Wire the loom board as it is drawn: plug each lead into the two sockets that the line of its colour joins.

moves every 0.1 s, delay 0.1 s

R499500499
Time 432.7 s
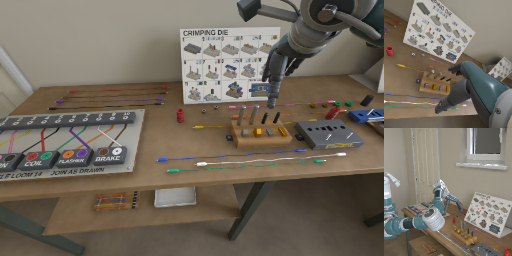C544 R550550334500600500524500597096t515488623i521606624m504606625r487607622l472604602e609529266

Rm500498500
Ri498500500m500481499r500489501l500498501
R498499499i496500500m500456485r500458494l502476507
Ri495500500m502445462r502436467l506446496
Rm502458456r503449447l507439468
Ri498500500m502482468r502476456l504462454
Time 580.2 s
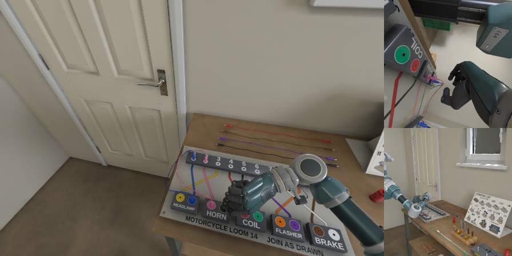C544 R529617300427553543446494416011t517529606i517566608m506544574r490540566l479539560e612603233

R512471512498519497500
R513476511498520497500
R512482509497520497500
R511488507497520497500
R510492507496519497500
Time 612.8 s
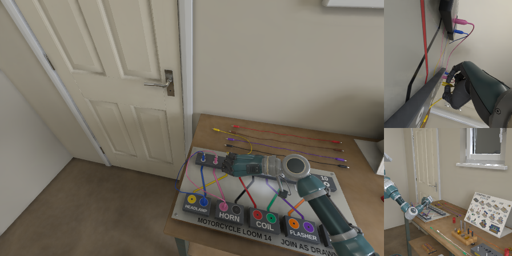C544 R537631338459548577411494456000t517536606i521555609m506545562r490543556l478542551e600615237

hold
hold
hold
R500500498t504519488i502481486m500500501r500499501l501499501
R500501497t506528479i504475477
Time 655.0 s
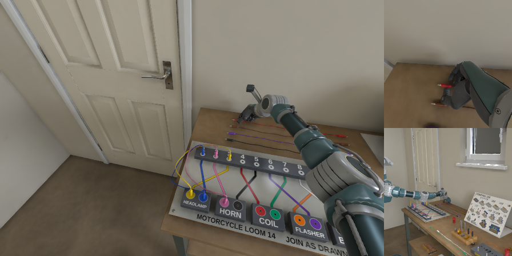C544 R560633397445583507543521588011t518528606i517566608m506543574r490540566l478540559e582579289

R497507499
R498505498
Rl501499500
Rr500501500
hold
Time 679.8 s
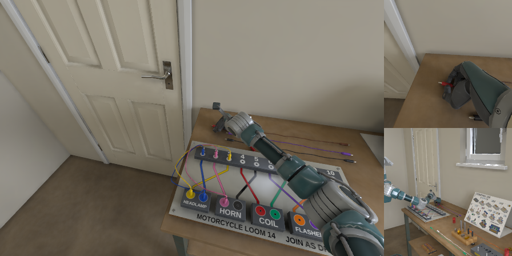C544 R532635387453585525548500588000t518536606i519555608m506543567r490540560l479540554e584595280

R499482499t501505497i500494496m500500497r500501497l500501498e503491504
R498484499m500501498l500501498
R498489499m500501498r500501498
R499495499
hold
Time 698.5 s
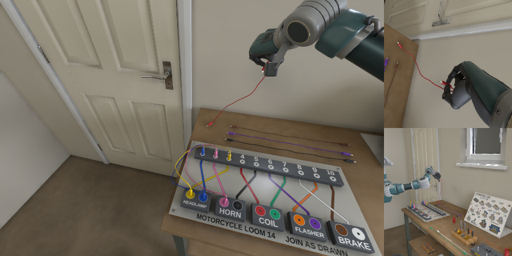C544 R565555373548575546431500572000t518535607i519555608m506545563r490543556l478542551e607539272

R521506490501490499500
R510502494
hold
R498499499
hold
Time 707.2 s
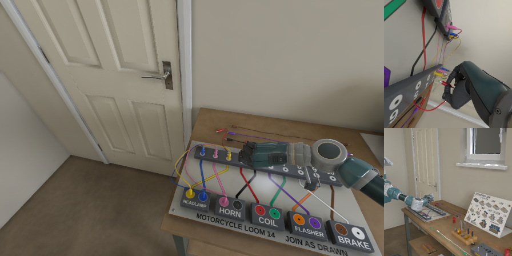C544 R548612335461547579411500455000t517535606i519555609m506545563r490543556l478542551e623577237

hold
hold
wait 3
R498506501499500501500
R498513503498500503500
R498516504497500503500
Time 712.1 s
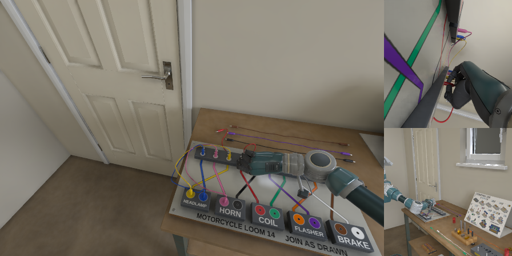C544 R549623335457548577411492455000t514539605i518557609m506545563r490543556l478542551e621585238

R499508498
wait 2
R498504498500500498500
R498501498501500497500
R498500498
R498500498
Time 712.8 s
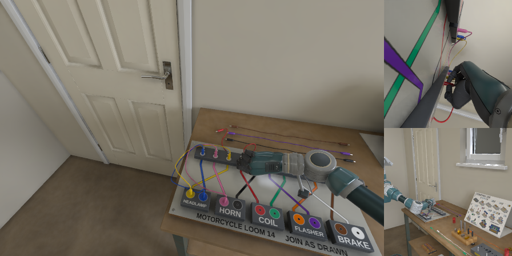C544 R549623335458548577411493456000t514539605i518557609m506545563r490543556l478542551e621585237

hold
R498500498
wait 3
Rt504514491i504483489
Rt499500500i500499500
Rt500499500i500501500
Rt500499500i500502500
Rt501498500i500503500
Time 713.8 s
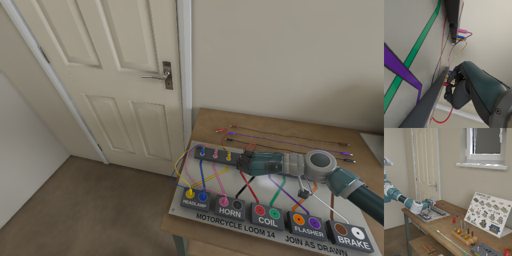C544 R548623334458548577411494455000t514537606i518556610m506545563r490543556l478542551e621585237

Rt501497500i500503500
Rt501491501i499508499m500499504r500498503l501498502
Rt502491500m500498507r500499503l501498503
Rt502495500m500498507r500498507l501498506
Ri500501499m500500507r500500504
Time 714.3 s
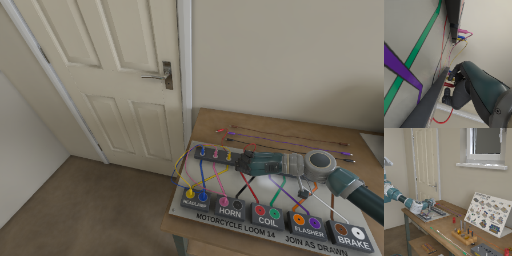C544 R548623334458548577411494455011t516528606i517565609m506544568r490542559l479540553e621585237

Rm500500505r500500502l500499503
Rr500500502l500500502
R501496496l500500502
R505491488r500500502
R507483484499501500500r500500502
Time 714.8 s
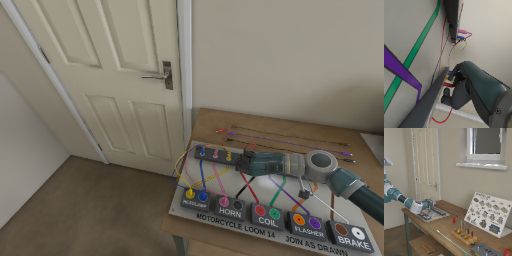C544 R549622333458548577411494455011t517528606i518565608m506543574r490541564l478539559e621584236

R507476485498504501500
R503468493496508502500r500499501
R498462502494512503500r500499501e507479495
R494457510492515505500m500500501e506477502
R493457515492517505500
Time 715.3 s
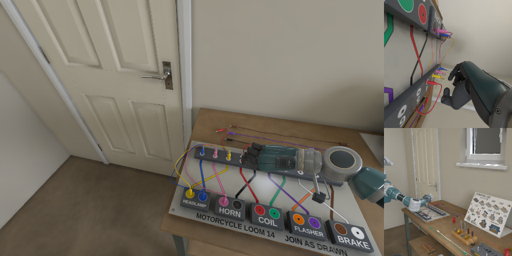C544 R551608330467553579406489468011t517528606i518565608m506543574r490540566l478539559e625576230

R493464516492517506500
R493474517492517506500l500500501
R493484515492517507500
R494489513492517507500
R494493510491517507500
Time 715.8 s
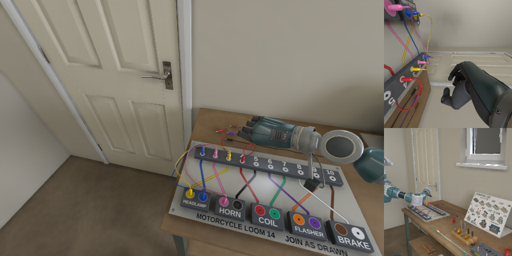C544 R550594339486561578403477500011t517528606i518565608m506543574r490540566l478539560e626566236

R494494510491517507500
R493496511491516507500
R494497513491516507500
R494497514491517507500
R495498515491517507500
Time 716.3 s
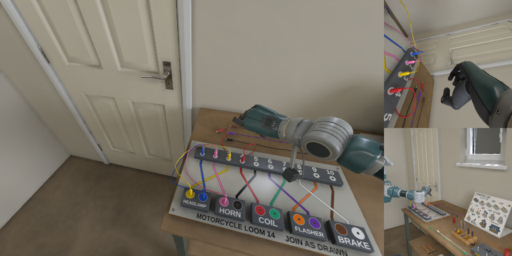C544 R548592345499572569411468532011t517528606i518565608m506543574r490540566l478539560e624561243

R495499515490516507500
R495499516490516507500
R495499516489515507500
R495499516489515508500
R496499515489514508500
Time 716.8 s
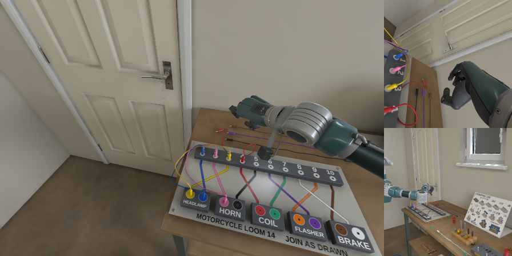C544 R547592353507584554428467561011t517528606i518565608m506543574r490540566l478539560e620566254

R496499515489514509500
R497499515489513509500
R497499515489513510500
R497500514489512510500
R497499513489512511500e490496515
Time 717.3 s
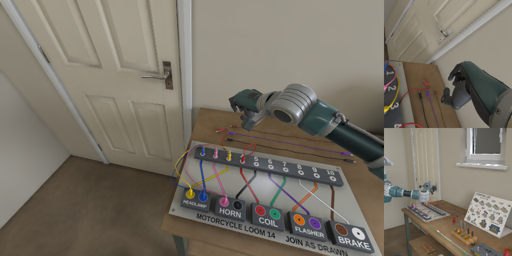C544 R546593360503594534451471582011t517528606i518565608m506543574r490540566l478539560e614566264

R497499513490512511500
R498500512490512512500
R498501511490512512500
R499501511491512513500
R498502510492511513500
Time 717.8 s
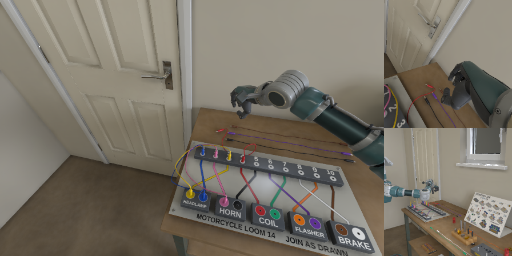C544 R544593366488598517476480595011t517528606i518565608m506543574r490540566l478539560e609565271

R499503509492512513500
R499503508493512514500
R500503507493512514500
R499504506494512514500
R499504506495512514500
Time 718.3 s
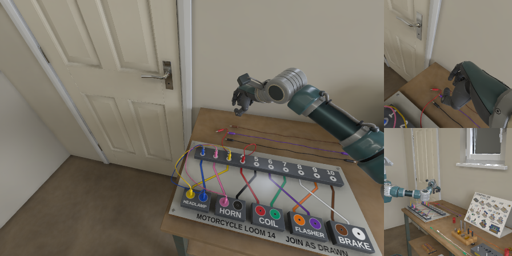C544 R544595371467594509500491600011t517528606i518565608m506543574r490540566l478539560e606568274

R499505506496512515500
R500505505496512515500
R499516507497509512500
R498534512499505506500e493516502
R497548512e490519503
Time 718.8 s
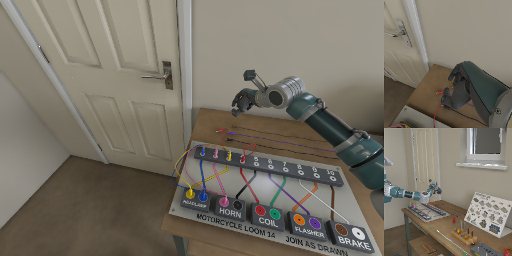C544 R543600375448585511520500598011t517528606i518565608m506543574r490540566l478539560e604574274

R497552507e491521500
R498545501
R499535499
R499522499
R499514499
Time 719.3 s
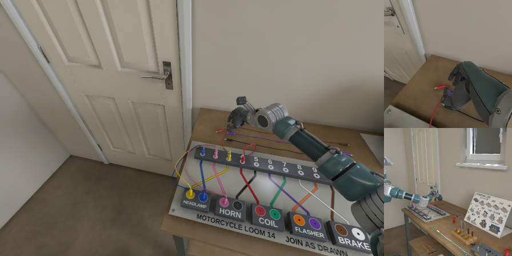C544 R542623377448584511521500598011t517528606i518565608m506543574r490540566l478539560e601583273

R499508499
hold
hold
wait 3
R494506502
R490512505
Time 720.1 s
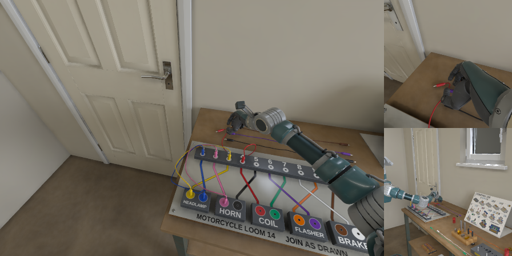C544 R543626377448584511521500598011t517528606i518565608m506543574r490540566l478539560e600585273

R486517507499500499500
R487517507
R491515504
R495511502
R498508500
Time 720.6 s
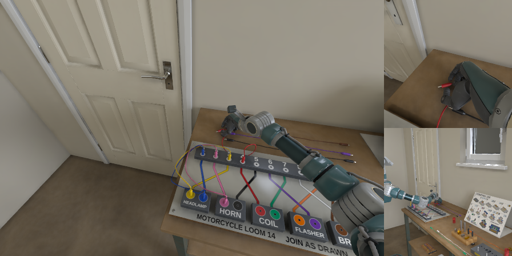C544 R538633380448585511521500598011t517528606i518565608m506543574r490540566l478539560e595589276

R498508500
hold
hold
Rl501500500
hold
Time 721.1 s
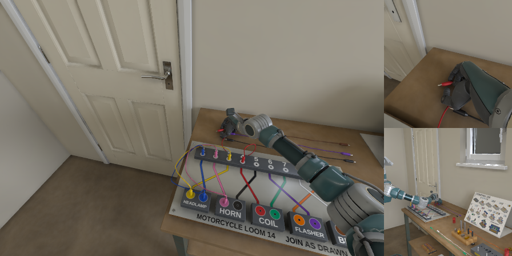C544 R537636381448585511521500598011t517528606i518565608m506543574r490540565l478539560e593590276

Rt501501500i500498500
Rt500504500i500495500
hold
Rt500504500i501495500
Ri501495500
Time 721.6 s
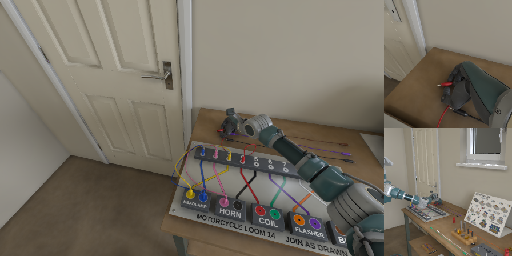C544 R537636381449585511521500598007t517531606i518562608m506543574r490540566l479539560e593590276

Ri501495500
Rt500502501i500495500
Rt500503501i500495500
Rt499500500i500499499
Rt500505497i501494497m500500498r500500499l500500498
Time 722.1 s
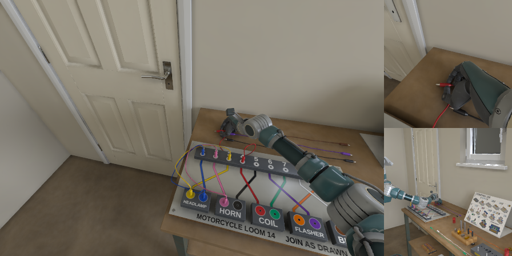C544 R537636381448585511521500598001t518533607i519556608m506543574r490540566l479539560e593590276

Rt501510495i502490494m500500497r500500497l500500497
Rt501512494i502489494m500500497
Rt501512494m500500497r500500497l501500497
Ri502489494m500500497r500500497
Rm500500497l501501498
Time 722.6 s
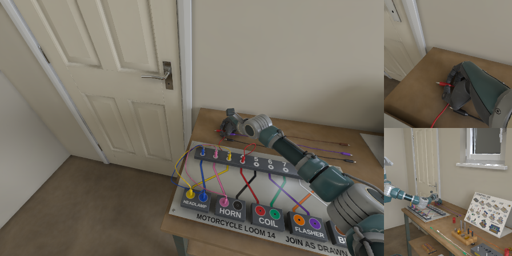C544 R537636381448585511521500598000t519535606i521554608m506543571r490540563l479539557e593590276

R498498499t500512494m500500497r500500497l500500498
R499494498
R499488498m500500497r500501497l500500498
R499483499t500508497i501492496m500500497l500501498e504491502
R499482499t500506498i501494497m500500497r500501498l500501498e504490503
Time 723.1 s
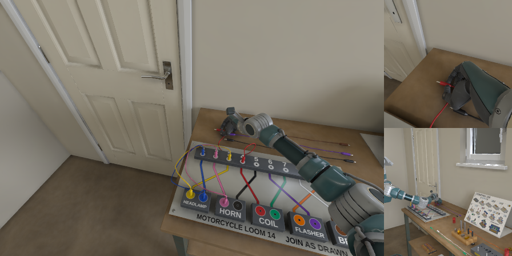C544 R537634380448585511521500598000t518535606i519554608m507543567r490540559l479539554e594589276

R498483499m500501498r499501498
R499489499t500506497l500501499
Rm500501499r499501499
hold
hold
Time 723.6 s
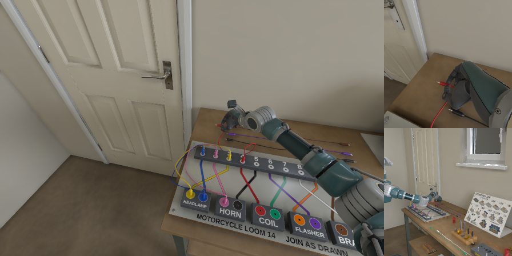C544 R537627380448585511521500598000t518535607i519554609m507544563r490542556l478541551e595586277

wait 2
R498507499
R499514499
R499517499
R499514500
R498511499
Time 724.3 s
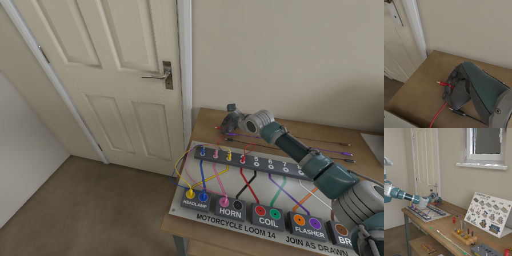C544 R537632380448585511521500598000t518535607i519554609m507544563r490542556l478541551e595588276

R498507499
R499503499
hold
hold
hold
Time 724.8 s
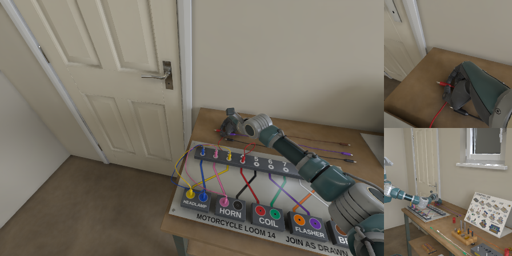C544 R537635380448585511521500598000t518535607i519554609m507544563r490542556l478541551e594589276

hold
hold
R500500499
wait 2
Rm500501500r500501499
hold
Rt500504498i500497498m500500502r500500501l500500501
Rt500499500i500504499m500499506r500498506l501498505
Rt500496500i499509499m500498509
Rt500495500i499509499m500499505l501498506
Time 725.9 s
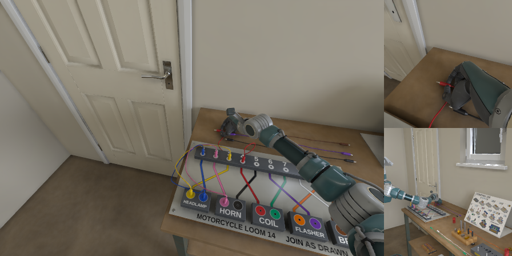C544 R537635380448585511521500598000t518535607i519555608m507544565r490542558l478541553e594589276

Rt500495501m500500502r500500502
Rt500496500i500502500m500500502r500500502l500500503
Rt499498500m500500504r500500502
Rr500500502
Rt500501500r500500502
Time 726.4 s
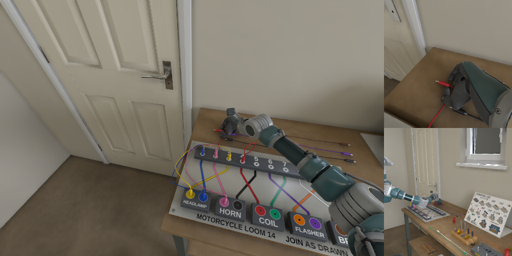C544 R538636380448585511521500598009t518529606i518564607m507543572r490540564l478539559e594589276

R498500500t500501500r500500502
R495500500
R493500500
R494501500
R497503499
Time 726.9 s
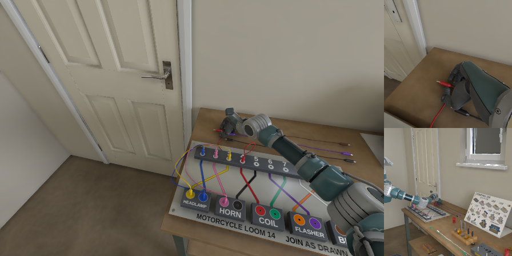C544 R536636381448585511521500598008t518530606i518564607m507543574r490540566l478539559e593590277

hold
hold
Rt499500501
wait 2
R498502500
R496501501
R496502501
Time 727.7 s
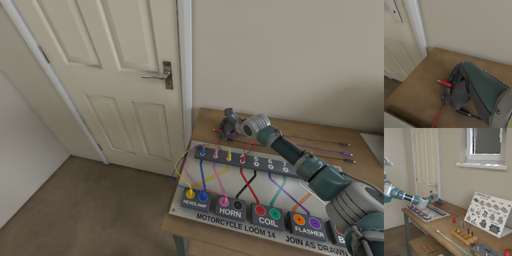C544 R536636381448585511521500598008t518531606i518564607m507543574r490540566l478539559e593590277

R496503501t499499501
hold
R497503499
hold
Rt499499502
Rt500502501i500498500
Rt500504501i500495501
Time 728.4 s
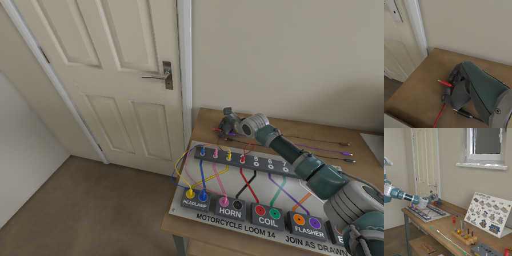C544 R535636382448585511521500598008t517531606i518564607m507543574r490540566l478539559e592590278

hold
Rt500503500i501495500
Rt500502500i501495500
Ri500495500
Rt499502500i500495500
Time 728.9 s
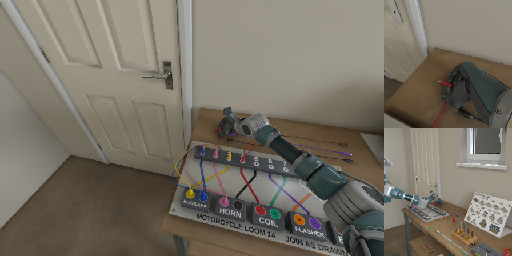C544 R535636382448585511521500598001t518535606i519557608m507543574r490540566l478539559e592590278

Rt499500499i500498498
Rt500505497i501494496m500500497r500500497l500500498
Rt501509495i502491494l501500497
Rt501510495m500500497r500500497
Rt501511495i502490494m500500497r500500497l501501497
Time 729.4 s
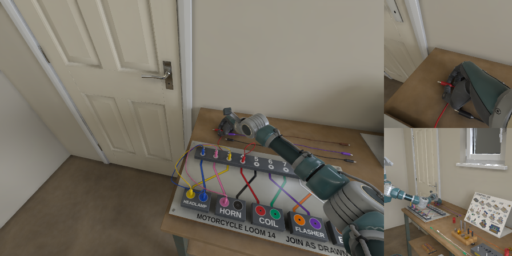C544 R535636382448585511521500598000t518535605i519555607m507543572r490540564l479539557e592590278

Rm500500497r500500497
R499499499i502489494m500500497l501501498
R499494499m500500497r500501497l500500498
R499488499
R498483498t501507497i502492496m500500497r500501497l500500498
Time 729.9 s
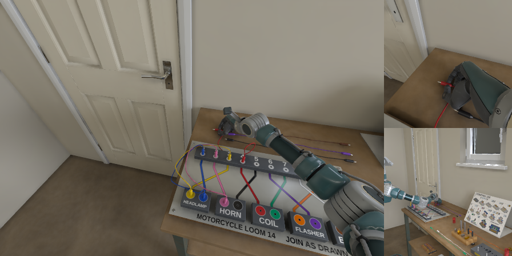C544 R535635381448585511521500598000t518536606i519555608m507544567r490541560l479540554e592590277

R498482498t500504498i501495497m500500497r500501497l500501498
R499484499m500500497e503490503
R499490499i500495497m500501498r500501498l500501499
Rr500501499l500501499
R499500499
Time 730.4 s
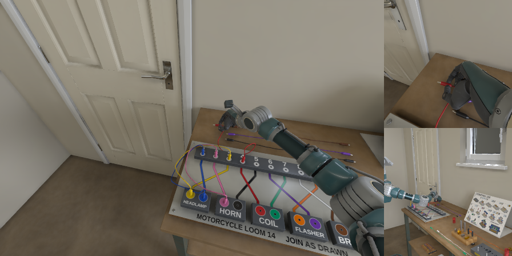C544 R535628381448585511521500598000t518535606i519555608m507544563r490542556l478541551e594586278

hold
R499498499500499500500
R498489497500495500500
R498479496500491500500
R498467494500487500500
R497459492500483500500
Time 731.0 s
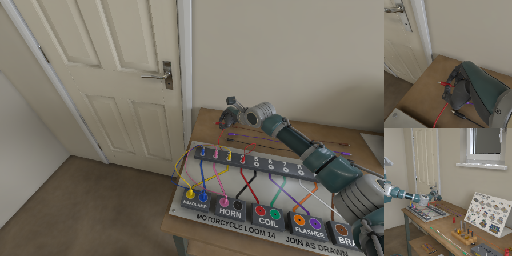C544 R534623380447585506512500599000t518535606i519555608m507545563r490543556l478542551e595584278

R497453491501480499500
R496452491501480499500
R496451491500480499500
R496452491500479499500
R496453489500479499500
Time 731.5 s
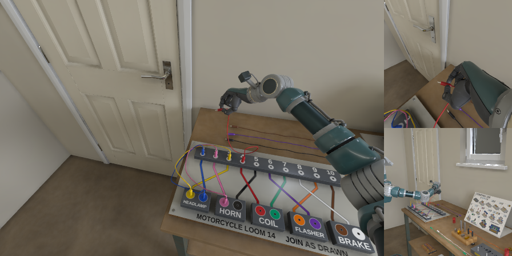C544 R533599376449585489478500598000t518535606i519555608m507545563r490543556l478542551e595575282

R496456487501479499500e490476513
R497458484501479498500
R499461481501480497500
R499465478502480497500
R500469476502480497500
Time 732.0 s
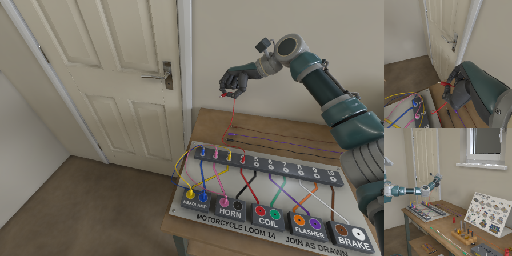C544 R533578367459587473445500583000t518535606i519555608m507545563r490543556l478542551e591563287

R501473474503480496500
R501476472503480496500t501505498
R502480470504480496500t501506497i501494496
R502481468505481496500t501508497i501493496
R503484466505481496500t502509496i502492495e509492494
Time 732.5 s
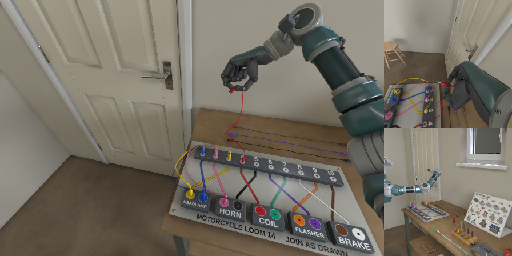C544 R535565354475591466419500559000t518535606i519555608m507545563r490543556l478542551e591556288

R504486464506481496500t502510495i502491494
R504488463507481496500t501511494i502489493
R505490462508482496500t501511494
R505492462508482497500t501512494
R505494463509482497500i500488493
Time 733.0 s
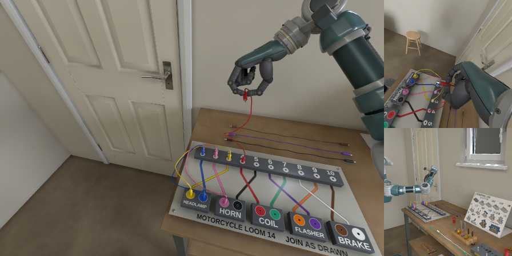C544 R539559336492596473404500529000t518535606i522555608m507545563r490543556l478542551e597554283

R505497465510482498500
R505500466510483499500
R505504468510483499500e516507484
R505506470511483499500
R504507474511483500500
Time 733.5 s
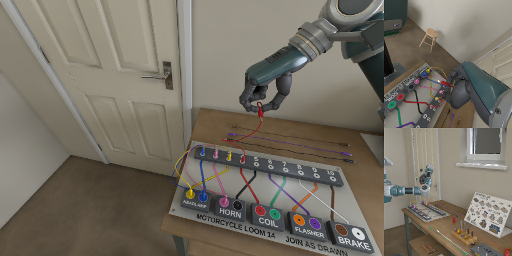C544 R542559320500600490400500498000t518536606i519554608m507545563r490543556l478542551e604557277

R503508478511484501500t502508496i502492495m500501499
R503509481512484502500t502505498i501495497
R503510482512484503500
R504511483512485504500
R504513484512485504500
